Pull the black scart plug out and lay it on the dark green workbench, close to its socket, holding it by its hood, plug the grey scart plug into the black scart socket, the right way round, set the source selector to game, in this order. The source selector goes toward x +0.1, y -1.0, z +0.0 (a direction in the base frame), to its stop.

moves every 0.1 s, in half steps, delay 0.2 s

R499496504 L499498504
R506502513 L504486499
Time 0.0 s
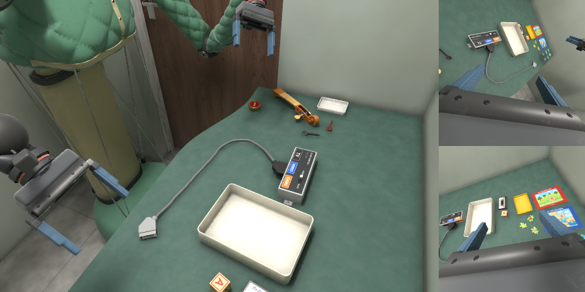C543 R439611322570563466453504412110e275588346 L516603461492563422414456474110e474652585

R521508528499500502495 L514470494
R533516540 L524458491
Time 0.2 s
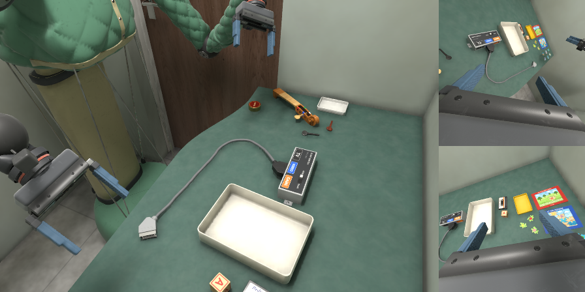C543 R439611322570563466453505412110e275588346 L516603461492563422414456474110e474652585

R541518549501500503500e551470451 L526456490
R544520554501498503500e558442437 L525454489
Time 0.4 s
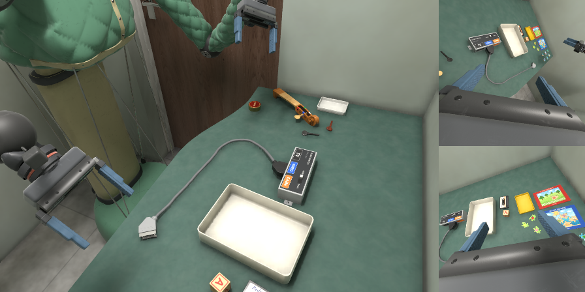C543 R442612325570563466453504412105e278588344 L518600459492563422414457474110e477651583

R538518550501498504497e558472451 L520458492
R535520549e556548489 L514468494
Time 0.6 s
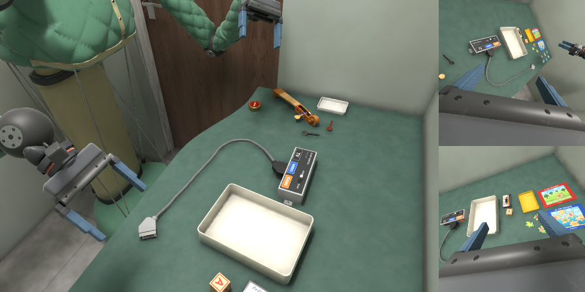C543 R447615330569564466453504412105e282586340 L521595458492563423414456474110e482649580

R535518549501500503500e555590511 L509476497
R537518550501498503496e561590513 L507478498
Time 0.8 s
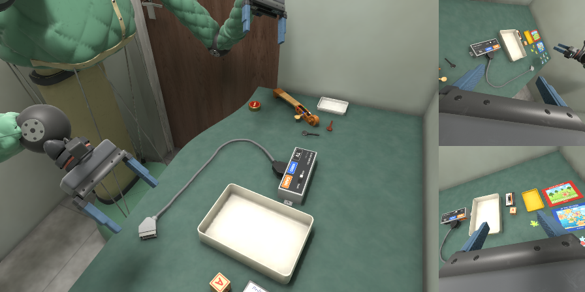C543 R451618335568565466453503412102e288582334 L523591457492563423414456474110e486647577

R549524562501498504500e579602517
R562534575501498504497e595614524
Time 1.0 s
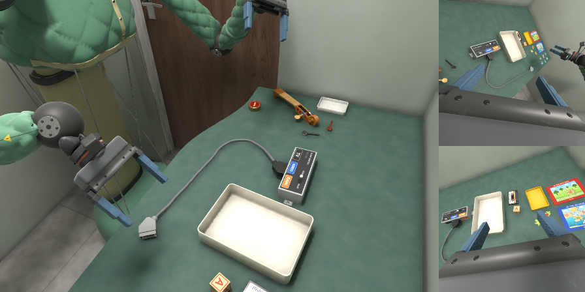C543 R455620340567566467453503412098e293591336 L524589456492563423414456474110e489646576

R572536584503498505500e609618533
R570534583503498505497e607608539 L501496504
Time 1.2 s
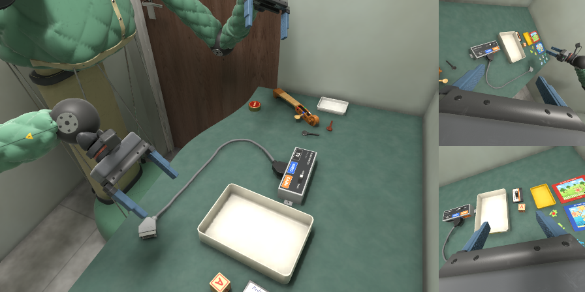C543 R461623346567567467454503411095e300600337 L524588456492563423414456474110e490645575

R568534583501500504500e606598543 L499496504
R568536583501500504496e607588545
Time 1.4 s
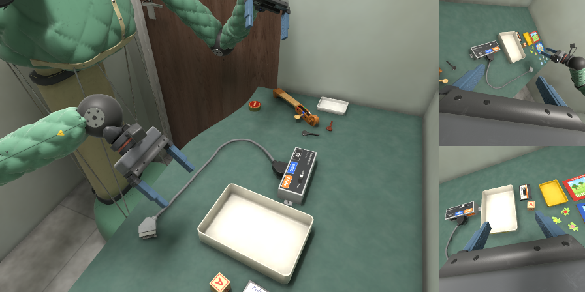C543 R469627354565569468454503411092e311613340 L525589456492563423414456474110e490645575

R568534583501498504500e604580548
R568534583503498505497e603572552
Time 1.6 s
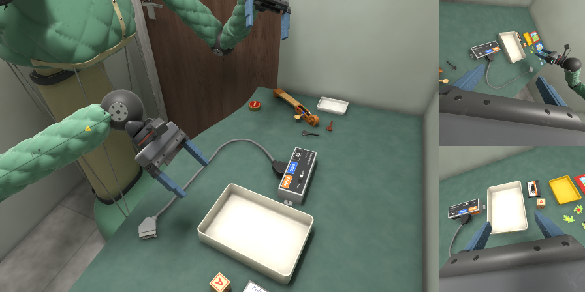C543 R479633365564570468454502411088e327627347 L525588456492563423414456474110e490645575

R568536583503498505500e600564553
R568536583501500504497e600556555
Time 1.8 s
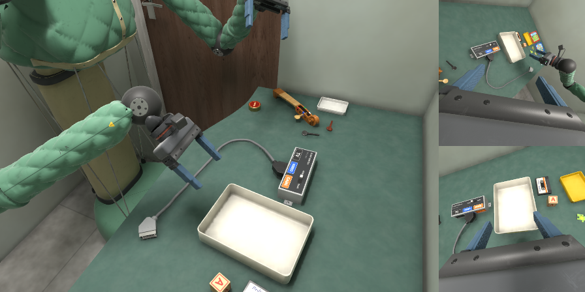C543 R484635371563571469455501411085e333631349 L525588456492563422414456474110e490645575

R570538583501500504500e597552557
R570536583503498505496e595544558
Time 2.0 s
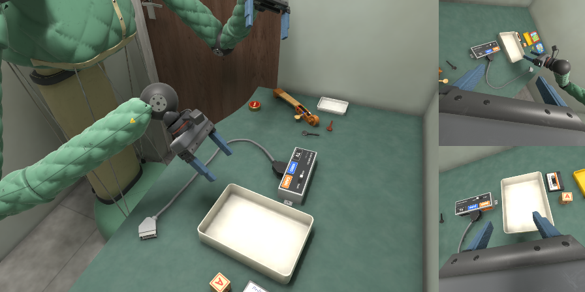C543 R492640380562573470455501411082e343638355 L525588456492563422414456474110e490645575

R568536583503498505500e592538559
R567536580501498504497e590534560
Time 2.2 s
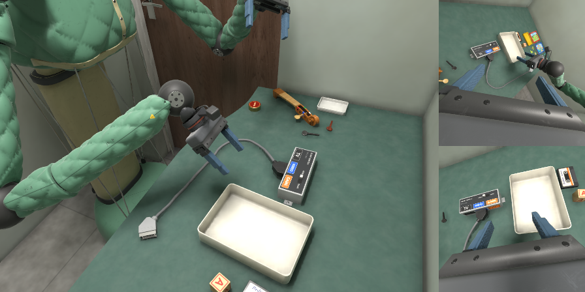C543 R499644388561574470455501411078e353644360 L525588456492563422414456474110e490645575

R569538581501498504500e589530562
R568538576503500505500e583524560
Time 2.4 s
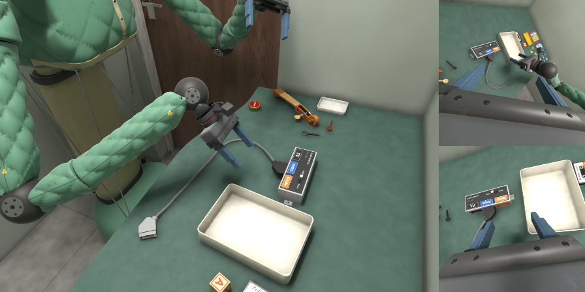C543 R507648397559575471456501410075e362648366 L525588456492563422414456474110e490645575

R561550553503500505500e562514547
R553566525501498503497e541510534
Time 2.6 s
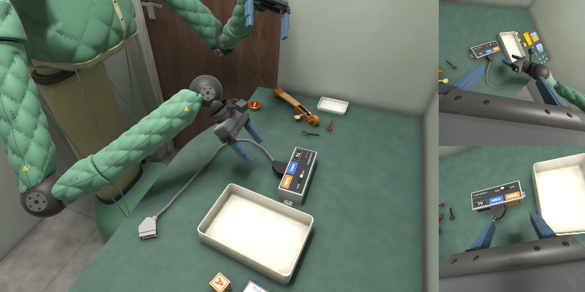C543 R515652405558577472456500410075e371651373 L525588456492563422414456474110e490645575

R539562504501498503500e525506521
R523546495
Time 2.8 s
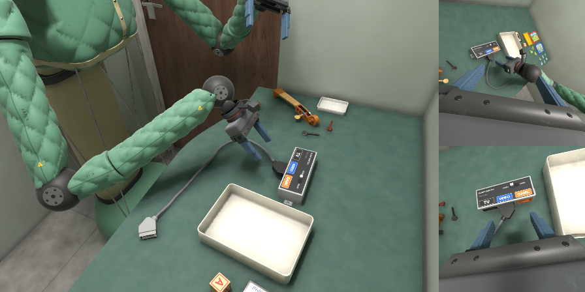C543 R521658410556578472456500410072e378653378 L525588456492563422414456474110e490645575

R508522494
hold
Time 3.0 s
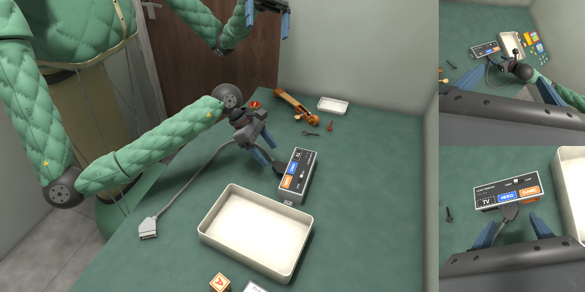C543 R525665410556579473457500410072e380654381 L525588456492563422414456474110e490645575

hold
hold
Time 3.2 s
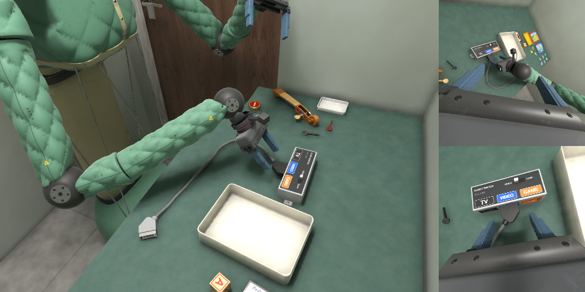C543 R526667410556579473457500410072e381654381 L525588456492563422414456474110e490645575

hold
hold
R497496497 L496496499
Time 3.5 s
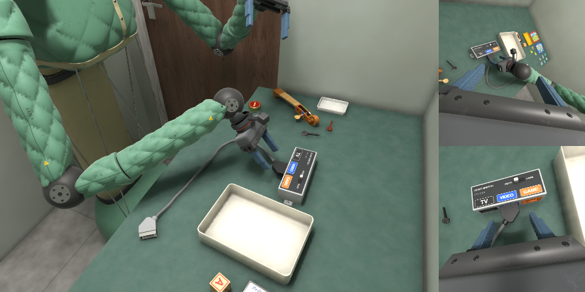C543 R526667410556578473457500410072e381654381 L525588456492562422414456474110e490645575

R495494496 L495494496
hold
hold
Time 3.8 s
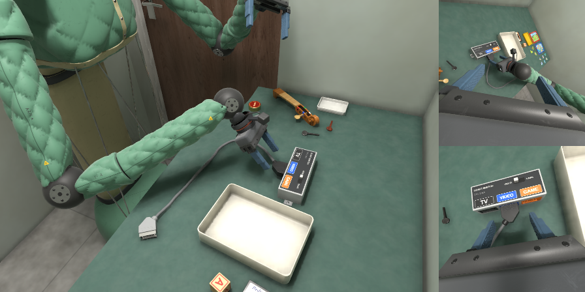C543 R526667409556578473457500410072e380654381 L525588456492562422414456474110e490645575

hold
R513512498500500500494
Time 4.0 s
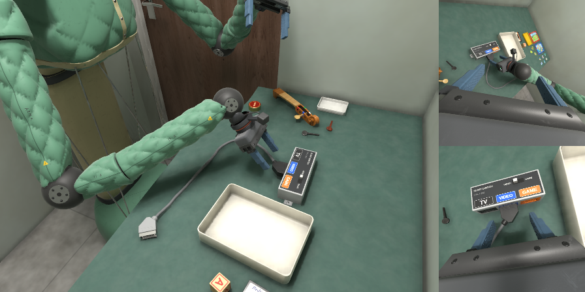C543 R526667409556578473457500410072e380654381 L525588456492562422414456474110e490645574

R527524494500500500490
R530530491
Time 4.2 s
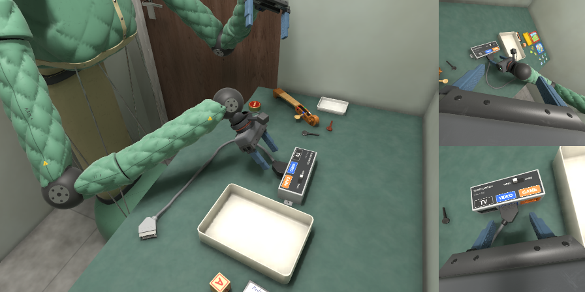C543 R526667409556578473457500410072e380654381 L525588456492562422414456474110e490645574

R524526491
R520524492
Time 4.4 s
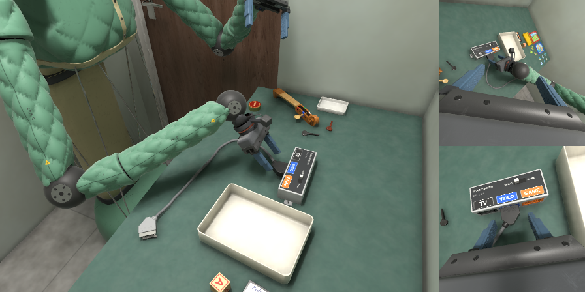C543 R529669409556579473457500410062e382654381 L525588456492562422414456474110e490645575

R513520492
R506510496
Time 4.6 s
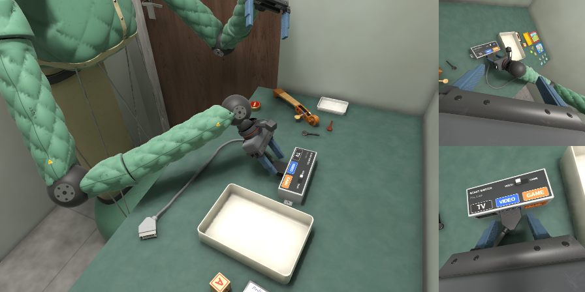C543 R532673408556579473457500410062e384653382 L525588456492563422414456474110e490645574

R501502498500500500497
R498498499500500500497
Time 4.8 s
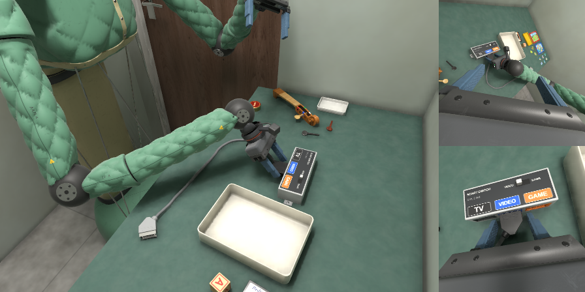C543 R533675407556579473457500410062e385653382 L525588456492562422414456474110e490645574

hold
R498496499500500500460
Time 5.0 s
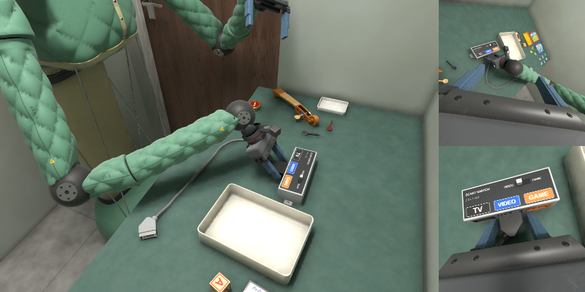C543 R534676407556579473457500410062e385653382 L525588456492562422414456474110e490645575

R498496499500500500460
R498496499500500500460e504502508
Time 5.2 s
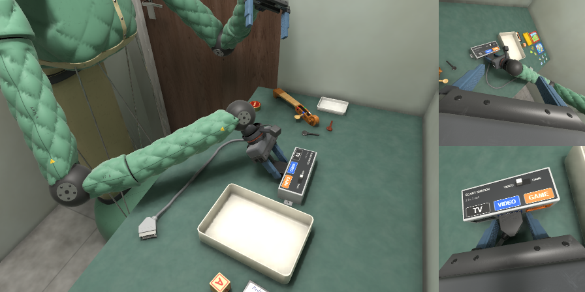C543 R534676407556579473457500410059e385653382 L525588456492562422414456474110e490645575

R496496499500500500490
R491496501501500498490
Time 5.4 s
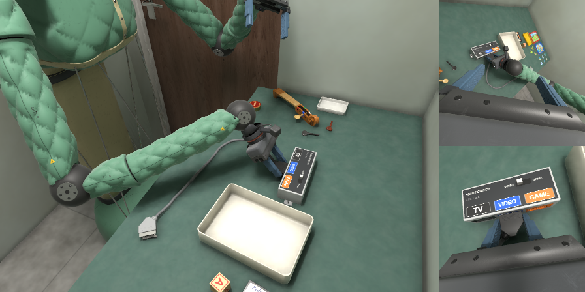C543 R534676407555579473457500410046e385653382 L525588456492562422414456474110e490645575

R484496505501500498490
R476496509500500500500
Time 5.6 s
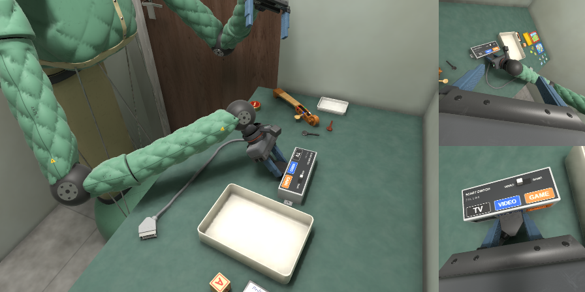C543 R534676407555579473457500410046e385654383 L525588456492562422414456474110e490645575

R469496511
R465496512
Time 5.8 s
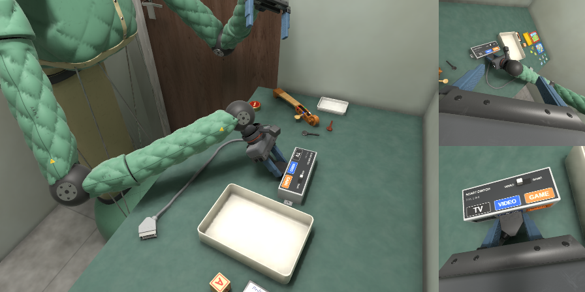C543 R534676407557578473457500410046e384654383 L525588456492563422414456474110e490645575

R465496504
R470500482
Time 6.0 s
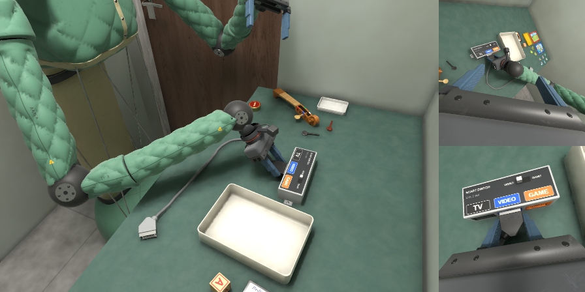C543 R532676408557578473457500410046e382654383 L525588456492563422414456474110e490645575

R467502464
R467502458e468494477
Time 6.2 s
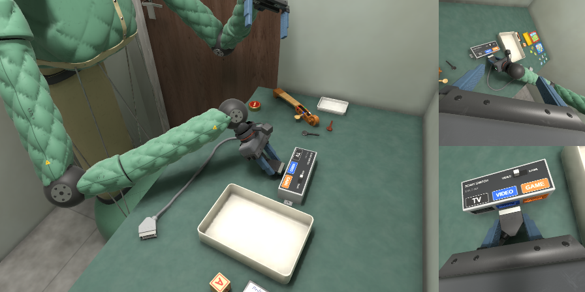C543 R528676409556578473457500410046e380654382 L524588456492562422414456474110e490645575

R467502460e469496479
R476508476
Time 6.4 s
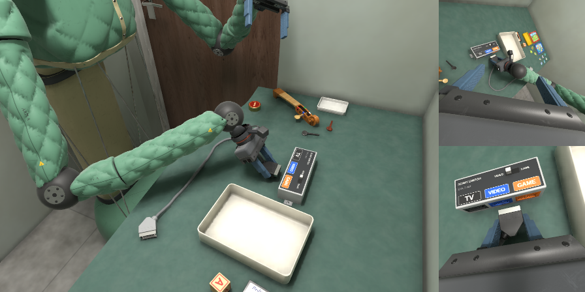C543 R525676405556579473457500410046e376654379 L524588456492562422414456474110e490645575

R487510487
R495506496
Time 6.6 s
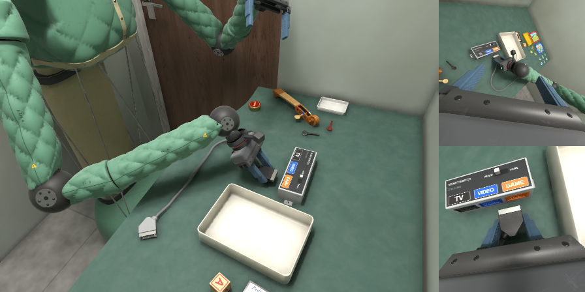C543 R521677401556579473457500410046e372653377 L525588456492563422414456474110e490645575

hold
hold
